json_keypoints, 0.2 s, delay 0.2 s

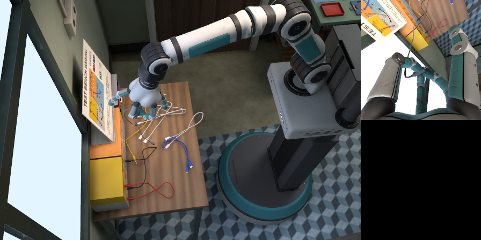R 703 172 1371, 29 7 -96, -1 100 7, 7, tips 0 -11 132, 89 -29 145, 7 10 132, -7 10 132, -89 -29 145. Base. Camera 628 781 2360, -5 -49 -87, -99 11 0
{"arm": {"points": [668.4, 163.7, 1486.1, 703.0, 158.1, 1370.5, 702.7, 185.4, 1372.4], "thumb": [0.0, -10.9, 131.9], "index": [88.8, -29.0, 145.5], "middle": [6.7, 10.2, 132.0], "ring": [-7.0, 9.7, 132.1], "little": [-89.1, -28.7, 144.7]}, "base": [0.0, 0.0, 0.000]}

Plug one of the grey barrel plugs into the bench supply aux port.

{"arm": {"points": [682.1, 178.7, 1438.2, 717.8, 178.2, 1323.2, 717.6, 198.1, 1324.8], "thumb": [0.0, 1.2, 122.4], "index": [89.1, -29.3, 145.3], "middle": [-0.2, 0.0, 123.3], "ring": [-0.1, 0.2, 123.5], "little": [-88.7, -28.6, 144.8]}, "base": [0.2, 0.0, 0.000]}
